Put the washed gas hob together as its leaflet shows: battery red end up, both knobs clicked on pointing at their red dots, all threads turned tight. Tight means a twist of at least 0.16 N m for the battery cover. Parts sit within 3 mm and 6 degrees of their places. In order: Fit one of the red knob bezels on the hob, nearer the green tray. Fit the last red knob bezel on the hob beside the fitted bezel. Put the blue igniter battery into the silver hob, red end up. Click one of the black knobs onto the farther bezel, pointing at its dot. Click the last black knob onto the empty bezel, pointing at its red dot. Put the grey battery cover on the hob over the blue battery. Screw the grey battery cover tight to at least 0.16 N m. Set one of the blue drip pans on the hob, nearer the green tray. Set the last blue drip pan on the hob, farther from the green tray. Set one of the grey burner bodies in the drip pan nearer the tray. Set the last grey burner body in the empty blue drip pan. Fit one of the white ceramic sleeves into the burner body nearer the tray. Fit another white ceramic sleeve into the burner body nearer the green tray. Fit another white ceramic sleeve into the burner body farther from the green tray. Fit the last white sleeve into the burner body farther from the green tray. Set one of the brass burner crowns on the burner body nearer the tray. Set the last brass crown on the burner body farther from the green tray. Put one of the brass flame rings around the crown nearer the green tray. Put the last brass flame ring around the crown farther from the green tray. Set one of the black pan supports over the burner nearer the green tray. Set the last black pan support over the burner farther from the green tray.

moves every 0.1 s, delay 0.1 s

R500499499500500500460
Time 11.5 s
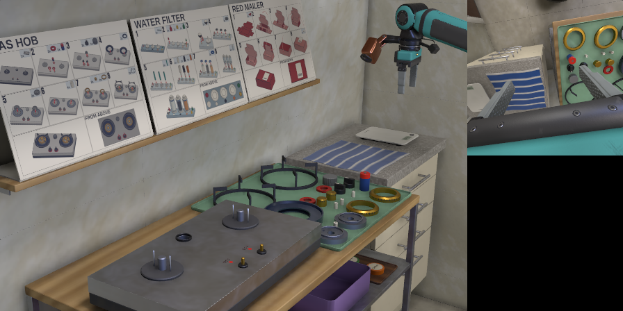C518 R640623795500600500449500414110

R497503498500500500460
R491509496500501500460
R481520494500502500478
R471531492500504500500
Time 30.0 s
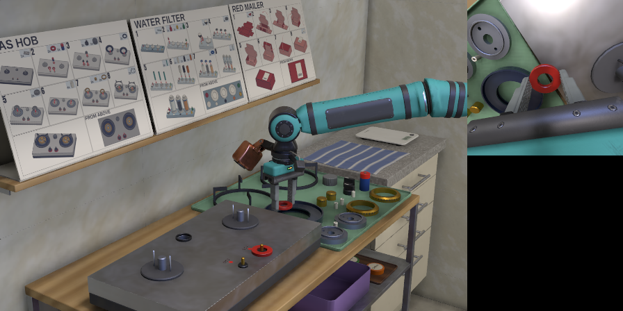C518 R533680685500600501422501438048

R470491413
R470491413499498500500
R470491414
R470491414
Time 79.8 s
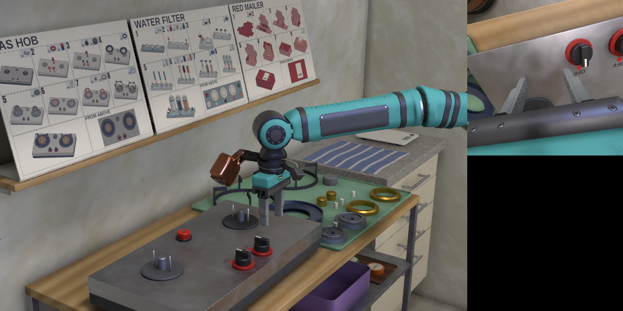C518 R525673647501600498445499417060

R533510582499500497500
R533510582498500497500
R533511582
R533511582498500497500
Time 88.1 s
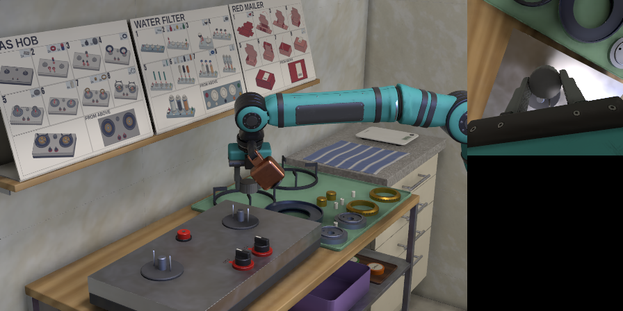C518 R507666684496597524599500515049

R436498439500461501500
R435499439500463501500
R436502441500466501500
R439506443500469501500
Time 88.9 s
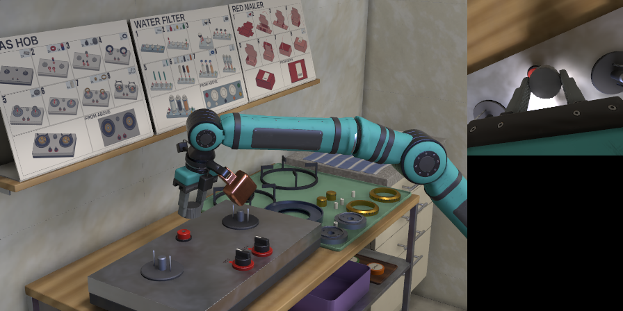C518 R471670650482597517566500575049

R492516491
hold
R500503499500499500500
R501500500
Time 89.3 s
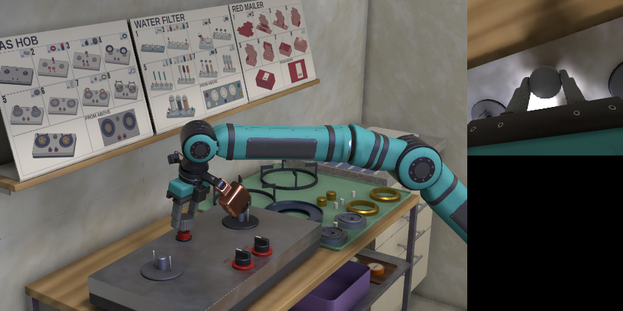C518 R467675647480597515562501578049

hold
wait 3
R502498501
R503497502
hold
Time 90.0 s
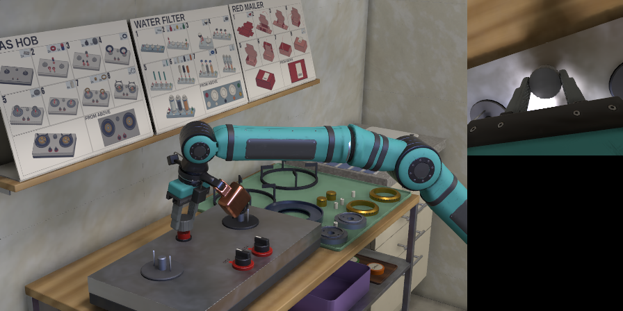C518 R467676647481597515562500579049

hold
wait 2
R501500500
R501502500
R501504500
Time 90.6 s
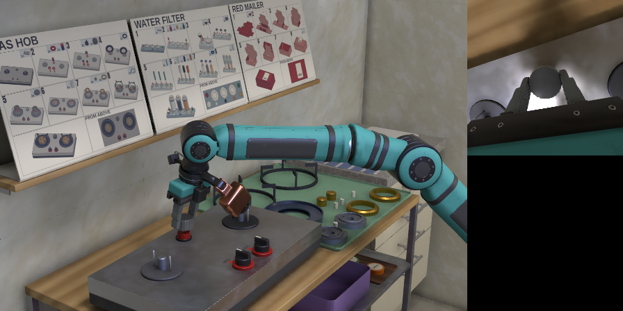C518 R468676647481597515562500579049

R501505500
R501505500
R501506500
R501506500
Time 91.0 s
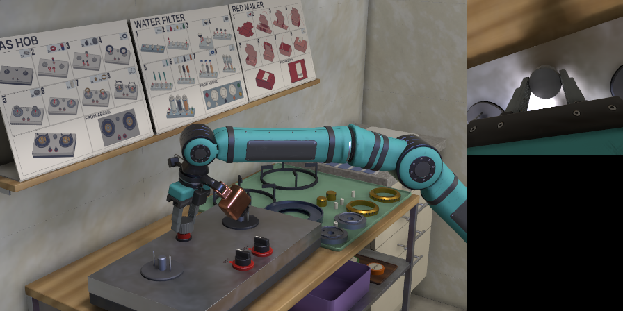C518 R468678647481597515562500579049

R502506501
R502506501
R502506501
R501506500
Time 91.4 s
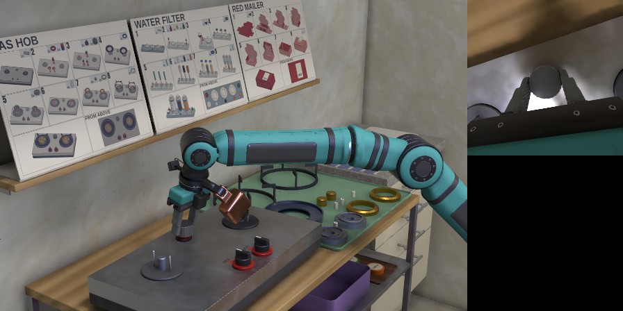C518 R468680647481597515562500579049

R501504500
R501502500
hold
hold
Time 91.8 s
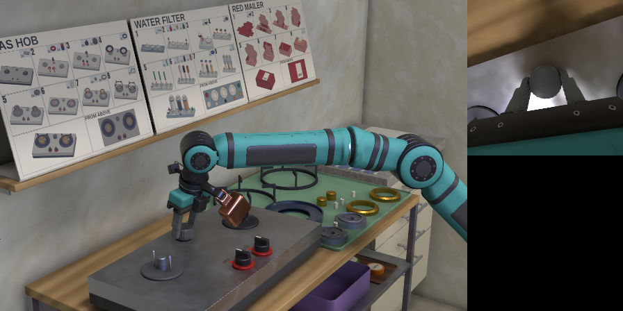C518 R468682647481597515562500579049

hold
hold
R502499500500500500510
hold
hold
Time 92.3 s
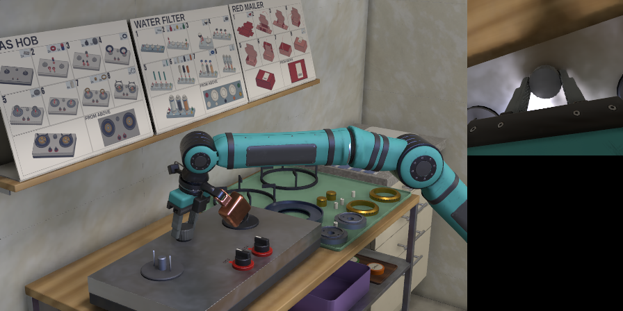C518 R468682647480597515562500579058

hold
R501498501499497499500
R501499500497488496500
R502499500495478492500
R502500499494469488500
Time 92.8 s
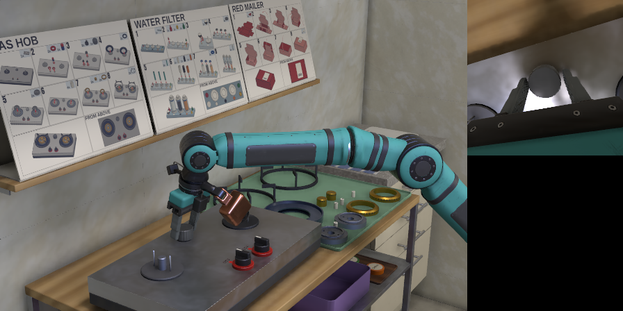C518 R468682647482598513557500582059

R502500499494465486500
R503500499495466485500
R503500500496471487500
R503499501497481491500
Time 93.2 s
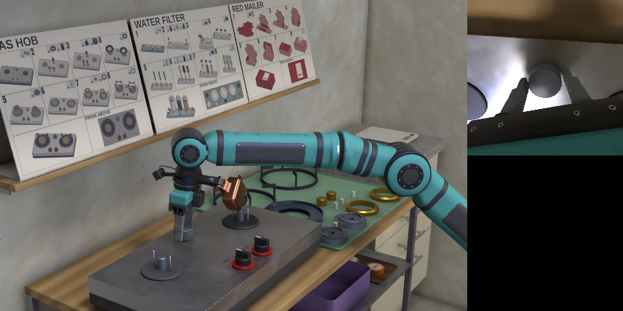C518 R468683647494600502525499597059

hold
hold
hold
hold
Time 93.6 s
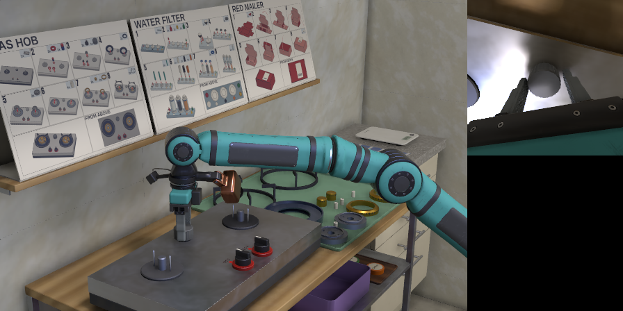C518 R468683647499600500513500599059

R501498500500500500460
R501498500500500500460
R501498500500500500460
R501498501500500500490
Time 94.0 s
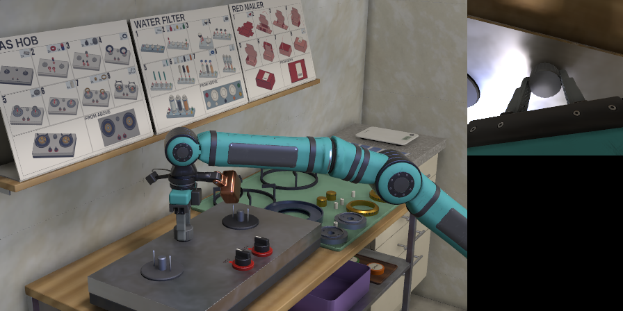C518 R468683647500600500513500599048

R501498501500500500490
R501499501500509500490
R501499501500521500500
R501500501500541500500
R501500501500558500500
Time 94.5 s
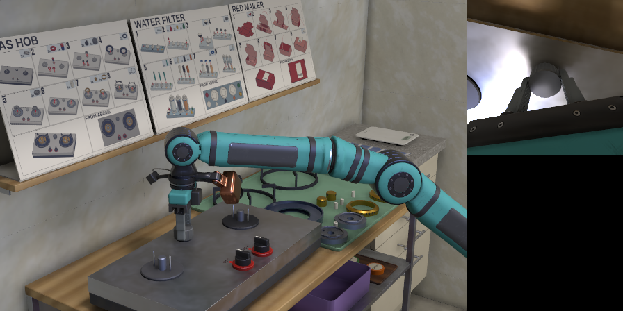C518 R468683647500600500519500598048

R501500501500570500500
R501500501500576500500
R501500501500578500500
R502500501500579500500
